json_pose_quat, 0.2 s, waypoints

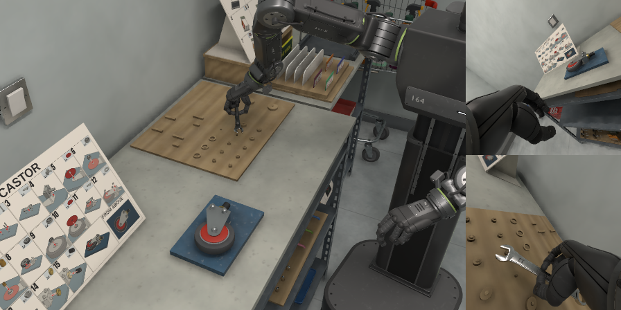R 207 -582 74, 0 0 -100, 59 -81 0, 3, tips 14 28 91, 16 48 93, 5 38 52, -9 36 47, -19 35 43. L 519 39 157, 22 -19 -96, -72 63 -29, 24, tips 13 -21 105, 20 -57 105, 5 -57 105, -8 -34 56, -17 -33 50. Base. Camera 1299 193 938, -64 -47 -61, -59 81 0
{"right": {"position": [0.207, -0.582, 0.074], "rotation": [0.000, -0.950, -0.311, 0.000], "gripper": 0.003, "thumb": [0.014, 0.028, 0.091], "index": [0.016, 0.048, 0.093], "middle": [0.005, 0.038, 0.052], "ring": [-0.009, 0.036, 0.047], "little": [-0.019, 0.035, 0.043]}, "left": {"position": [0.519, 0.039, 0.157], "rotation": [0.063, -0.409, 0.900, -0.135], "gripper": 0.024, "thumb": [0.013, -0.021, 0.105], "index": [0.020, -0.057, 0.105], "middle": [0.005, -0.057, 0.105], "ring": [-0.008, -0.034, 0.056], "little": [-0.017, -0.033, 0.050]}, "base": [0.000, 0.000, 0.000]}

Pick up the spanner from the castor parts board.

{"right": {"position": [0.218, -0.581, 0.074], "rotation": [0.000, -0.946, -0.324, 0.001], "gripper": 0.000, "thumb": [0.016, 0.038, 0.085], "index": [0.017, 0.041, 0.089], "ring": [-0.009, 0.036, 0.048], "little": [-0.018, 0.035, 0.044]}, "left": {"position": [0.518, 0.039, 0.157], "thumb": [0.012, -0.021, 0.104], "index": [0.020, -0.058, 0.105], "ring": [-0.008, -0.033, 0.055], "little": [-0.018, -0.033, 0.050]}, "base": [0.003, 0.003, -0.017]}
